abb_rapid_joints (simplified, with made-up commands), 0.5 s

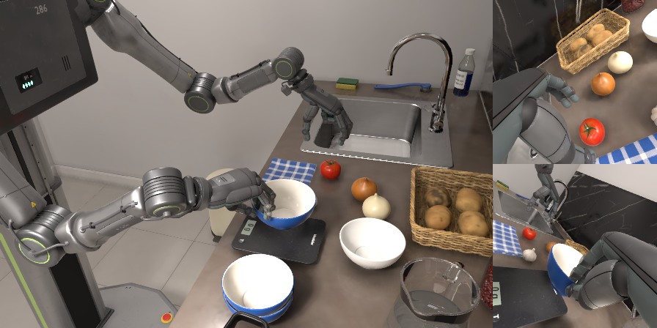R joints 23 -1 100 42 -72 -39, 674 -43 171, 28 35 -89, 55 70 45, 0, tips 17 49 147, 23 65 150, 5 64 149, -15 69 145, -33 61 130. L joints 33 23 87 18 -82 11, 756 364 151, -1 0 -100, -100 -6 1, 83, tips 18 -5 148, 28 -106 149, 7 -106 149, -12 -48 79, -25 -47 70. Torso joints 945. Camera 933 -717 736, -32 79 -52, 94 34 -6
T_ROB_R: MoveAbsJ [23.0,-0.6,100.1,42.1,-71.8,-38.8], v10, fine, tool0;
T_ROB_R: g_MoveTo 0.0;
T_ROB_R: Set_thumb [17.3,49.3,147.3];
T_ROB_R: Set_index [22.6,65.1,149.8];
T_ROB_R: Set_middle [4.5,63.9,149.2];
T_ROB_R: Set_ring [-14.7,68.8,144.7];
T_ROB_R: Set_little [-33.0,60.7,130.2];
T_ROB_L: MoveAbsJ [32.6,23.1,87.0,17.7,-82.3,11.4], v10, fine, tool0;
T_ROB_L: g_MoveTo 83.0;
T_ROB_L: Set_thumb [18.3,-5.0,148.0];
T_ROB_L: Set_index [28.4,-106.1,149.2];
T_ROB_L: Set_middle [7.4,-105.5,149.1];
T_ROB_L: Set_ring [-11.6,-47.8,78.7];
T_ROB_L: Set_little [-24.9,-46.9,70.4];
Set_torso [945.0];

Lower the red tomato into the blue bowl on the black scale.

T_ROB_R: MoveAbsJ [24.0,-3.6,86.6,48.1,-67.8,-53.5], v200, fine, tool0;
T_ROB_R: Set_thumb [22.9,85.0,128.5];
T_ROB_R: Set_index [23.4,40.9,138.9];
T_ROB_R: Set_middle [5.6,53.9,143.9];
T_ROB_R: Set_ring [-14.3,64.0,142.9];
T_ROB_R: Set_little [-32.7,61.4,130.2];
T_ROB_L: MoveAbsJ [32.3,22.7,76.7,17.0,-71.8,9.3], v150, fine, tool0;
T_ROB_L: g_MoveTo 84.0;
T_ROB_L: Set_thumb [18.3,-4.6,147.8];
T_ROB_L: Set_index [28.5,-106.5,149.1];
T_ROB_L: Set_middle [7.5,-105.9,149.1];
T_ROB_L: Set_ring [-12.1,-48.0,78.5];
T_ROB_L: Set_little [-24.9,-46.9,71.4];
